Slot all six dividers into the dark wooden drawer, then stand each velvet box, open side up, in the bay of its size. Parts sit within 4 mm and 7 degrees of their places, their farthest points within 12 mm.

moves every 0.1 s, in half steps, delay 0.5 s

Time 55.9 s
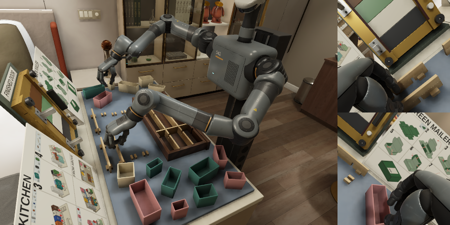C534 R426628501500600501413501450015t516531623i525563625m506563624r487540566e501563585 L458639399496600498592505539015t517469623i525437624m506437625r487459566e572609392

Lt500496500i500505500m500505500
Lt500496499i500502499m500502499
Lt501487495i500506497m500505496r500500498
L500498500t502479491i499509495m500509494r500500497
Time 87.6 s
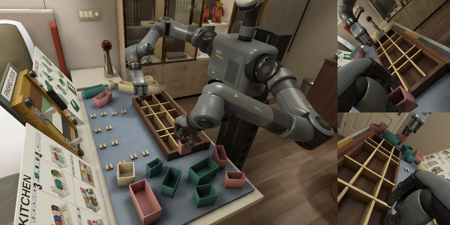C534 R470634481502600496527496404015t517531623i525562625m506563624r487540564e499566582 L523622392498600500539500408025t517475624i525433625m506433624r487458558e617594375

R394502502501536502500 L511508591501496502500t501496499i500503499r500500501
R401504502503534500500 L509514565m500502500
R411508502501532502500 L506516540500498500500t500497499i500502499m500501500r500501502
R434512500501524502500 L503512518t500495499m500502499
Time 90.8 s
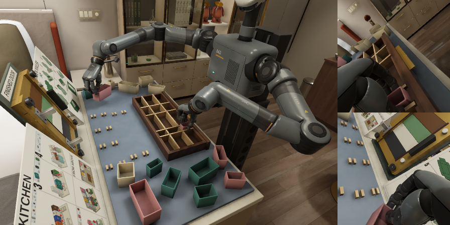C534 R414631483499600499463499407000t517539622i524554624m506553623r487540560e489570563 L528640437496600499544501410026t516476624i525434625m506433624r487458560e619602377

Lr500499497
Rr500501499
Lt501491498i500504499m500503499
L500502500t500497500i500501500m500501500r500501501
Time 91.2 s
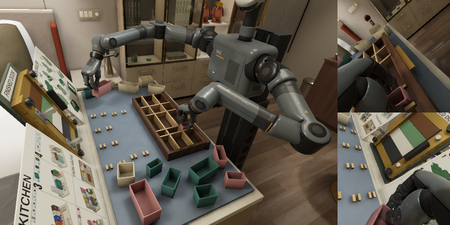C534 R414626483499600499463499407000t517539622i524554624m506553623r487541558e490568563 L528640437496600499544501410025t516475623i525434624m506433624r487459561e619602377

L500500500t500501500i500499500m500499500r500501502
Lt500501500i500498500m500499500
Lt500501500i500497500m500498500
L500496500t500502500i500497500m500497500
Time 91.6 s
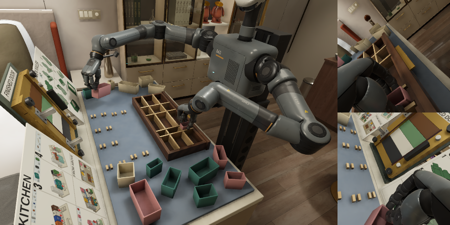C534 R414626483499600499463499407000t517539622i524554624m506553624r487542557e490568563 L528640437496600499544501410024t516475623i525434624m506433624r486458557e619602377

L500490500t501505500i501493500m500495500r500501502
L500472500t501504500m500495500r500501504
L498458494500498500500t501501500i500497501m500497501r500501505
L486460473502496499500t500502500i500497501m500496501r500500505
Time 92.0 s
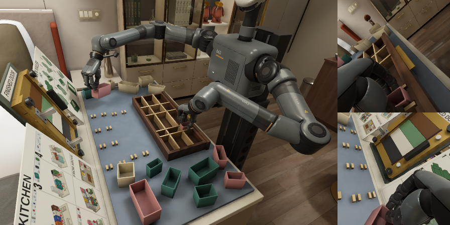C534 R414626483499600499463499407000t517539622i524554624m506553624r486543556e490568563 L528640437496600499544501410028t516477624i525433624m506432624r487458559e619602377

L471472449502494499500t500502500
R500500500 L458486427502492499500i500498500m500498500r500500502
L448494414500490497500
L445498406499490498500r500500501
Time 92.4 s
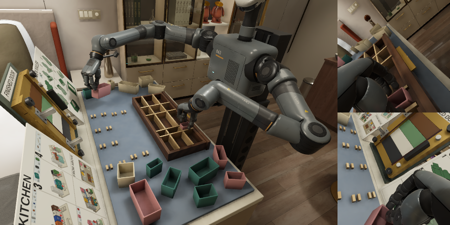C534 R414626483499600499463499407000t517539622i524554624m506553624r486543556e490568563 L528637436496600499544501410037t516481624i526427624m506427624r487459561e619601377

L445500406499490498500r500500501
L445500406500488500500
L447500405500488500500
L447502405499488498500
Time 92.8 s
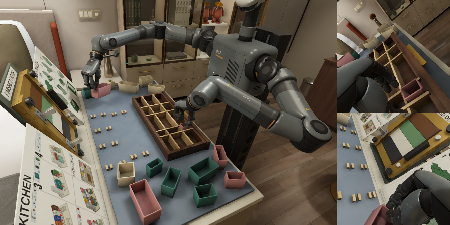C534 R414626483499600499463499407000t517539622i524554624m506553624r486543556e490568563 L523631427496600500548502412042t516482624i526424625m506424625r487459566e617598376

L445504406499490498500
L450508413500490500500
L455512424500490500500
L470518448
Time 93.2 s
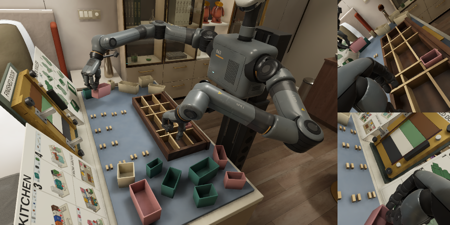C534 R414626483499600499463499407000t517539622i524554624m506553624r486543556e490568563 L511630407498600500555501417042t516483624i526424625m506424625r487460567e610598376

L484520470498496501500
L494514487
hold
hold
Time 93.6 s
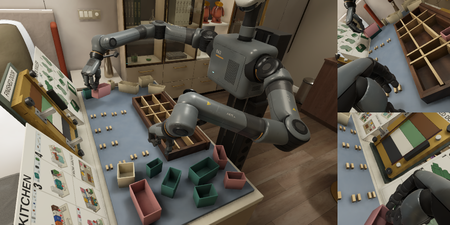C534 R414626483499600499463499407000t517539622i524554624m506553624r486543556e490568563 L500631387499600501561501421042t516483624i526424625m506424625r487460567e600599376

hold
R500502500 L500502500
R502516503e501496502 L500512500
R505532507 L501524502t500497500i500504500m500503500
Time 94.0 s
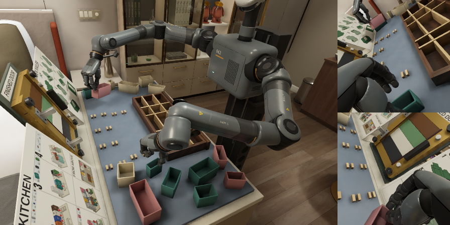C534 R414626483499600499463499407000t517539622i524554624m506553624r486543556e490568563 L496635379499600501564501423042t516483624i526424625m506424625r487460567e595599378

R504544509 L501530502t500495500i499506500m500505500
R504550509 L501528502t500495500i499506500m500505500
R503546505t501512496i499491497 L500518500t500495500i499506500m500505500
R501536502 Lt500496500m500505500
